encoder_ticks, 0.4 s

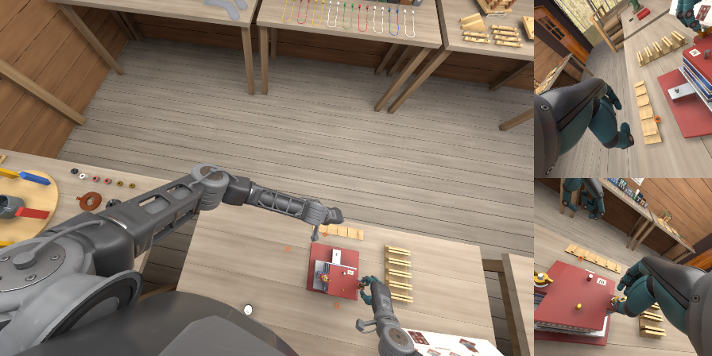R joints -40 77 -31 117 145 33 -72, 236 -377 169, 0 1 -100, 100 2 0, 22, tips 17 28 124, 24 66 125, 6 64 125, -10 40 66. L joints 46 3 -97 68 31 -33 30, 411 -165 157, 0 0 -100, -51 86 0, 18, tips 17 -24 107, 17 -70 108, 6 -43 74, -10 -40 66. Torso joints 740. Base. Camera 208 24 996, 30 15 -94, 44 -90 0
1594,2925,1692,3374,3696,2425,1228,22,17,28,124,24,66,125,6,64,125,-10,40,66,2571,2082,940,2822,2404,1668,2385,18,17,-24,107,17,-70,108,6,-43,74,-10,-40,66,740,0,0,2048

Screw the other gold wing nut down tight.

1595,2927,1694,3375,3694,2424,1229,24,15,27,124,24,67,125,6,67,125,-10,40,67,2571,2082,940,2822,2404,1667,2385,18,18,-24,107,17,-70,108,6,-43,74,-10,-40,66,740,0,0,2048
